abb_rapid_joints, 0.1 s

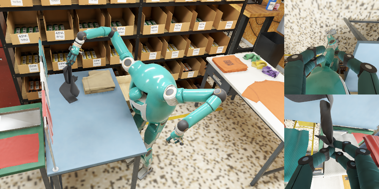R joints 64 125 -43 105 115 -63 -73, 425 -503 1191, 57 1 -82, 11 99 9, 0, tips 0 -1 144, 12 11 145, -12 -2 146. L joints 73 138 -88 138 -63 64 -17, 162 415 961, -11 -23 -97, 91 -41 0, 27, tips 0 23 146, 12 -21 147, -12 -21 147. Torso joints 475. Base. Camera 1125 980 2279, -55 -52 -65, -74 66 10
T_ROB_R: MoveAbsJ [64.3,124.7,-43.1,105.2,115.4,-62.6,-72.8], vmax, fine, tool0;
T_ROB_R: g_MoveTo 0.0;
T_ROB_R: Set_thumb [0.0,-1.2,143.7];
T_ROB_R: Set_index [11.5,11.0,145.4];
T_ROB_R: Set_middle [-11.5,-2.0,145.7];
T_ROB_L: MoveAbsJ [73.5,137.7,-88.3,138.2,-62.9,64.5,-17.1], vmax, fine, tool0;
T_ROB_L: g_MoveTo 27.0;
T_ROB_L: Set_thumb [0.0,22.6,145.7];
T_ROB_L: Set_index [11.5,-21.5,146.5];
T_ROB_L: Set_middle [-11.5,-21.4,146.7];
Set_torso [475.4];
Set_base [0.0,0.0,0.0];

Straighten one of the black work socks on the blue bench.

T_ROB_R: MoveAbsJ [62.5,122.7,-41.1,106.2,111.3,-62.3,-66.9], vmax, fine, tool0;
T_ROB_R: Set_thumb [0.0,19.7,129.8];
T_ROB_R: Set_index [11.5,-7.9,136.9];
T_ROB_R: Set_middle [-11.5,-19.5,134.9];
T_ROB_L: Set_index [11.5,-21.4,146.4];
T_ROB_L: Set_middle [-11.5,-21.1,146.6];
